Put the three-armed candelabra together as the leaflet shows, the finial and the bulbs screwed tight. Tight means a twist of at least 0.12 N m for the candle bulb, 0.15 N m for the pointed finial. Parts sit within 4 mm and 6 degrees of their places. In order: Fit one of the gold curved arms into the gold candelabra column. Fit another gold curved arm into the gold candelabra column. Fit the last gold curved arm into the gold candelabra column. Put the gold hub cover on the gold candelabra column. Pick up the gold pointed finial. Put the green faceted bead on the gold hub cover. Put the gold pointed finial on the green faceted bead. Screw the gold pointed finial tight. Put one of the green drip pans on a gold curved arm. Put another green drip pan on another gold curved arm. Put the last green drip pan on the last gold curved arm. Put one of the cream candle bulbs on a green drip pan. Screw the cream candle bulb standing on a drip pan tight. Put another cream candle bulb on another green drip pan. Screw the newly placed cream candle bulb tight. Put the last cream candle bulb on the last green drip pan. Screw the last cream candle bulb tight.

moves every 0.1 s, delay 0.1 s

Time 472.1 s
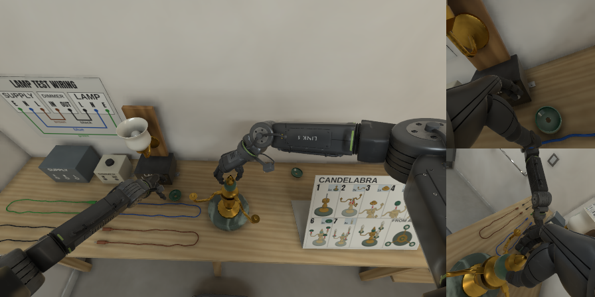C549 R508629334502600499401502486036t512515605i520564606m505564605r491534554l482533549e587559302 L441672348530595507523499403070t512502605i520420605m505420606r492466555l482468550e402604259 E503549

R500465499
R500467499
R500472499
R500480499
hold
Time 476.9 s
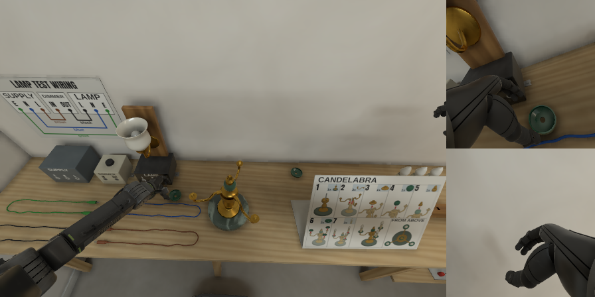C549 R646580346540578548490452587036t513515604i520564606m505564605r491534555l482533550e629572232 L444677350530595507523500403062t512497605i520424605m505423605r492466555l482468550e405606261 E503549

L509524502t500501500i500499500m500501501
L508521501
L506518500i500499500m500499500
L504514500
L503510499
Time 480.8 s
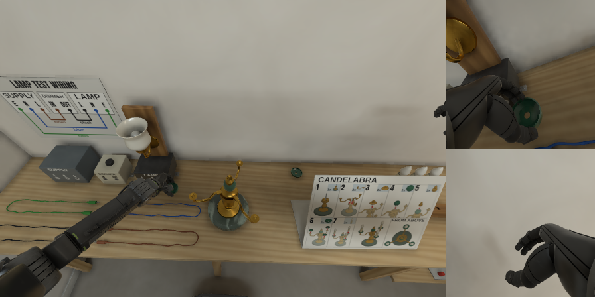C549 R646579346540578548490452587036t513515604i520564606m505564605r491534555l482533550e629572232 L448673351530595507523500403047t512492604i520433605m505434605r492466548l482466544e407607261 E503549

L507484495501503500500
L513471492501504500500
L518461489501506501500
L524449486501508501500
L529441483501510502500
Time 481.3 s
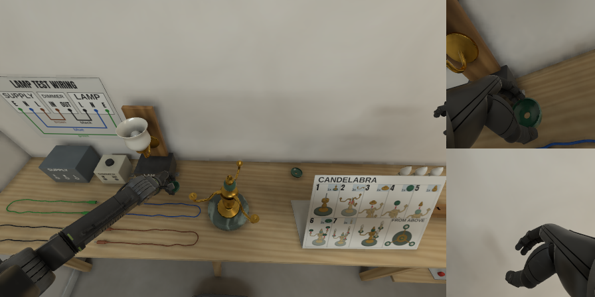C549 R646579346540578548490452587036t513515604i520564606m505564605r491534555l482533550e629572232 L452666349530595507520501402047t512492604i520433605m505434605r492466548l482466544e404606260 E503549

L532436479501511502500e486484507
L533437477500511501500e488484510
L532445475499511501500
L529455475498510500500
L524467477498509500500
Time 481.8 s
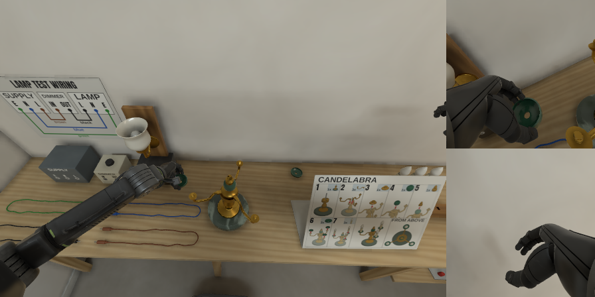C549 R646579346540578548490452587036t513515604i520564606m505564605r491534555l482533550e629572232 L464642341528596504506503400047t512492604i520433605m505434605r492466548l482466544e399600262 E503549

L517477481498507499500
L510487488
L505494493t502484498r499499499l500499499
L501498497499501500500
hold
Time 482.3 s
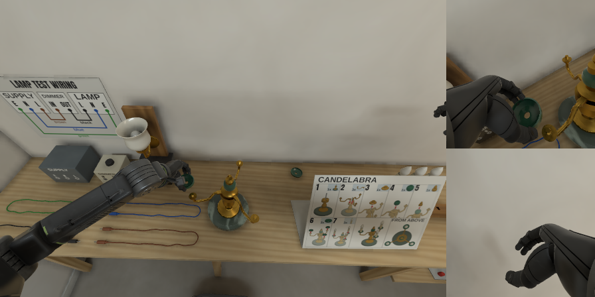C549 R646579346540578548490452587036t513515604i520564606m505564605r491534555l482533550e629572232 L471633335529596500498501400047t512492604i520433605m505434605r492465548l482466544e398599264 E503549

hold
hold
L502504495t500484499r500499500
L506509490
L509514486500500501500
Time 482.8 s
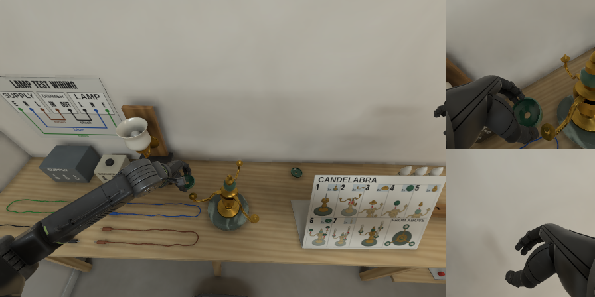C549 R646579346540578548490452587036t513515604i520564606m505564605r491534555l482533550e629572232 L472634334528596499497500400047t513493604i520433605m505434605r491464547l482465543e398599264 E503549

L510516484
L508516487
L505515490
L503512494
L501510497
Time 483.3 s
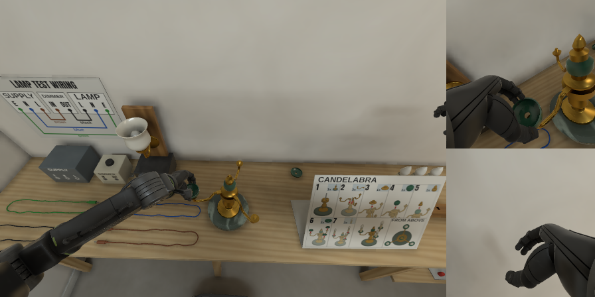C549 R646579346540578548490452587036t513515604i520564606m505564605r491534555l482533550e629572232 L475640329527596499497500400047t513493604i520433605m505434605r491464547l482465543e401602262 E503549

L500508499
L499507499
L499507499
L499507499
L499507499
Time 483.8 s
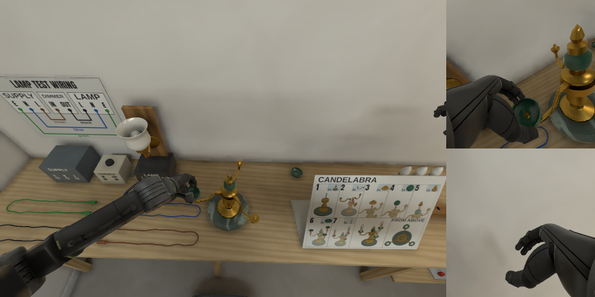C549 R646579346540578548490452587036t513515604i520564606m505564605r491534555l482533550e629572232 L476643329527596499497500400047t513493604i520433605m505434605r491464547l482465543e402604260 E503549

L499506499
hold
L498502499
hold
hold
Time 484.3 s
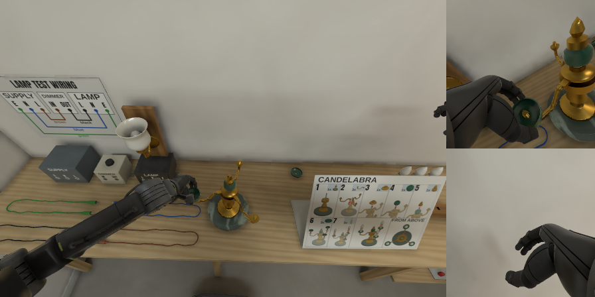C549 R646579346540578548490452587036t513515604i520564606m505564605r491534555l482533550e629572232 L476645329527596499497500400047t513493604i520433605m505434605r491464547l482465543e402604260 E503549

L499500499
hold
Lt500492500i499504500m500504499
Lt500499500i500500501m500500501
Lt500501500i500499500m500499500
Lt500501500i500498500m500498500
Lt500502500i500498500m500498500
Lt500502500i500497500m500497500
Lt500507500i500492500m500490500r500502502l500500502
Lt500505500i500492500r500503503l500501503
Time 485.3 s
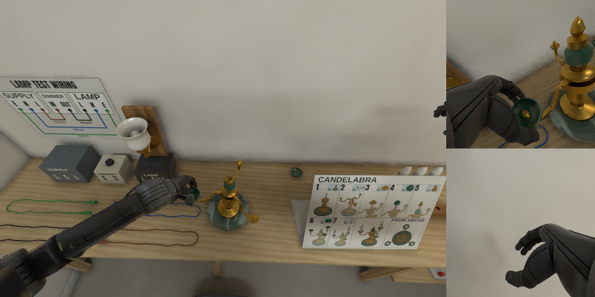C549 R646579346540578548490452587036t513515604i520564606m505564605r491534555l482533550e629572232 L475645329527596499497500400054t513496604i520429605m505430605r491464547l482465543e402604260 E503549

Lt500503500r500500504l501502505
Lr500500503l500501503
L498495499t500499500r500500502l500500503
L496488499r500500502l500500502
L493478499r500500502
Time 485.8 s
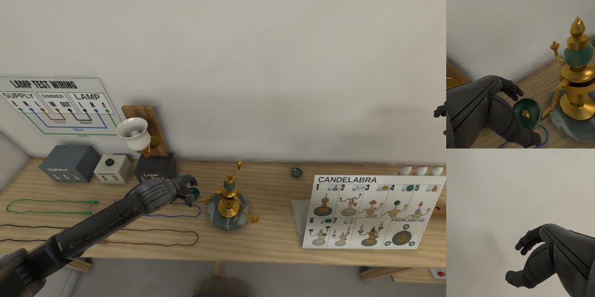C549 R646579346540578548490452587036t513515604i520564606m505564605r491534555l482533550e629572232 L475645329527596499497500400066t513500604i520422606m505422605r491466552l482467548e402604260 E503549

L490469500
L484462499r500500502l501500501
L474458497
L460460493e463459493
L445467489r500500501
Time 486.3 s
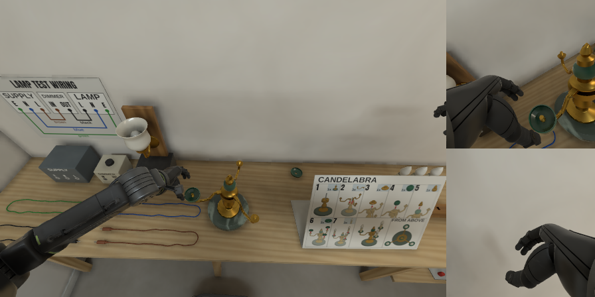C549 R646579346540578548490452587036t513515604i520564606m505564605r491534555l482533550e629572232 L469632329527596499497500400065t513499604i520422606m505422605r492466555l482467550e396598261 E503549

L435474487
L430479485
L433481486
L441483487
L452485490
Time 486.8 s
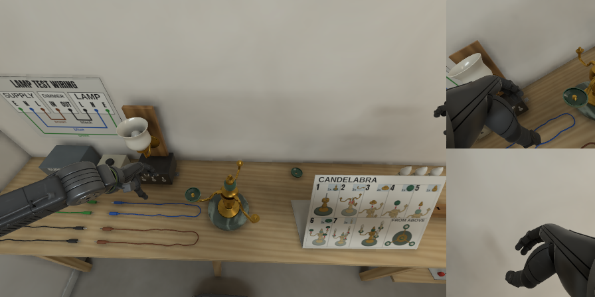C549 R646579346540578548490452587036t513515604i520564606m505564605r491534555l482533550e630572232 L444622324528596499497500400065t513499604i520422606m505422605r492466555l482467550e378571251 E503549

L464489492
L476492495
L486496496
hold
hold
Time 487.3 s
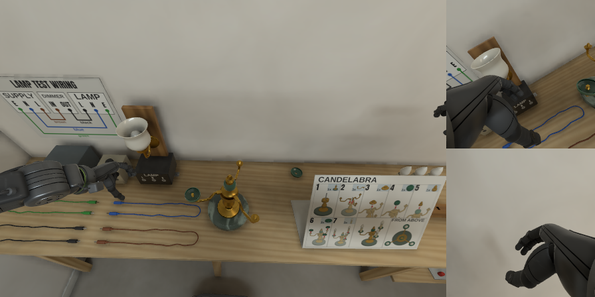C549 R646579346540578548490452587036t513515604i520564606m505564605r491534555l482533550e629571232 L432618322528596499497500400065t513499604i520422606m505422605r492466555l482467550e374545247 E503549

hold
hold
E498500
R500499499 E483498
E456494
E421489
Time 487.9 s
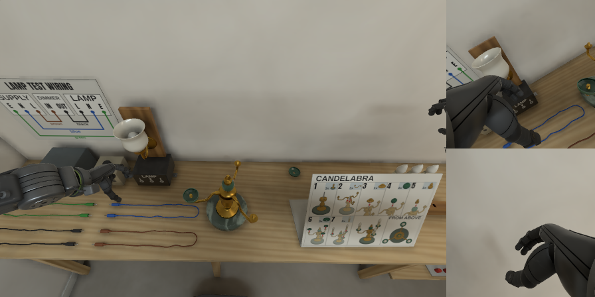C548 R642579351538578549487452587036t513515604i520564606m505564605r491534555l482533550e629571236 L429618319527596500501500400065t513499604i520422606m505422605r492466555l482467550e374544242 E501548

E390485
E369483
E362482
E370483
E392486
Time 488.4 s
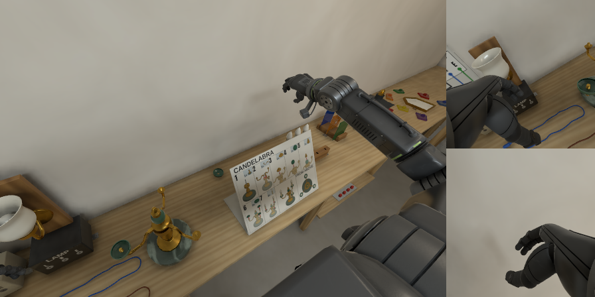C544 R549581408503578562440452564036t513515604i520564606m505564605r491534555l482533550e604573306 L392620259523596516558500418065t513499604i520422606m505422605r492466555l482467550e391546165 E466544

E426490
hold
hold
hold
hold
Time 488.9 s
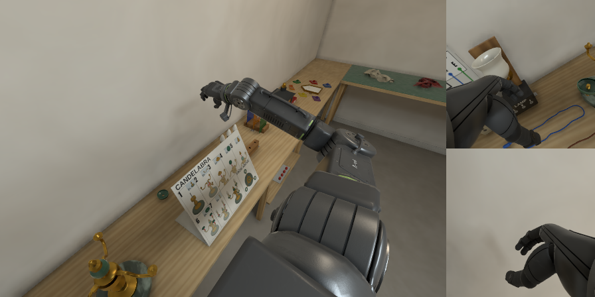C541 R490582412483578560423452541036t513515604i520564606m505564605r491534555l482533550e574574333 L388621222516596522581500441065t513499604i520422606m505422605r492466555l482467550e417547132 E448541

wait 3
B499499501
B497497504
B494494508
B490490512
B487486517
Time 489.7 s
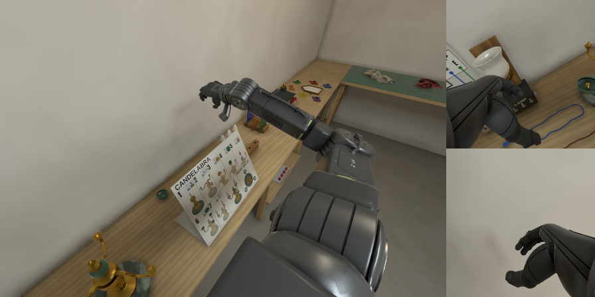C541 R489582412483578560422452541036t513515604i520564606m505564605r491534555l482533550e575574334 L388621221516596522581500441065t513499604i520422606m505422605r492466555l482467550e418547132 E447541

B484482521
B481479525
B478476529
B475473533
B472470537
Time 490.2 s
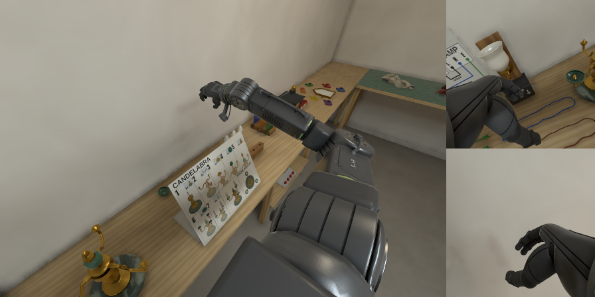C541 R489582412483578560423452541036t513515604i520564606m505564605r491534555l482533550e574574334 L388621221516596522581500441065t513499604i520422606m505422605r492466555l482467550e418546132 E447541

B469466540
B467463544
B465460547
B463458550
B461455553
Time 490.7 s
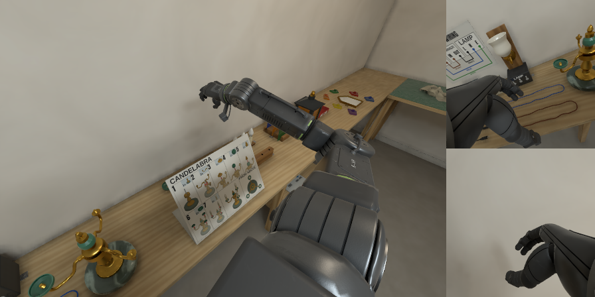C541 R489582412483578560423452541036t513515604i520564606m505564605r491534555l482533550e574574334 L388621221516596522581500441065t513499604i520422606m505422605r492466555l482467550e418547132 E447541

B459453556
B457451558
B455449560
B454447562
B453446564
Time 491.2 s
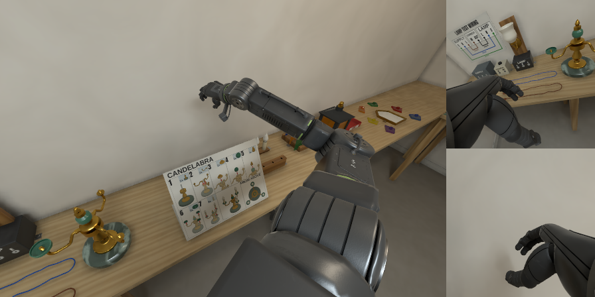C541 R489582412483578560423452541036t513515604i520564606m505564605r491534555l482533550e574574334 L388621222516596522581500441065t513499604i520422606m505422605r492466555l482467550e418547132 E447541

B452445565
B451443566
B451442567
B451442568
B450442568
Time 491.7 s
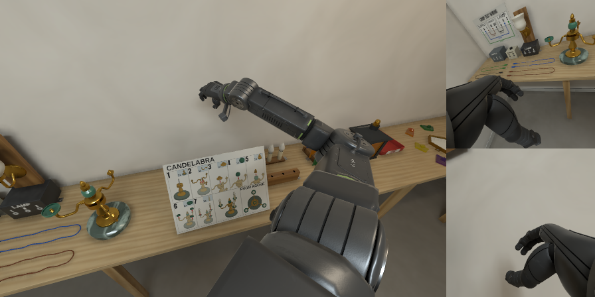C541 R489582413483578560423452541036t513515604i520564606m505564605r491534555l482533550e574574334 L388621222516596522581500441065t513499604i520422606m505422605r492466555l482467550e417547132 E447541

B450442568
B450442568
B451443568
B451443567
B452444565
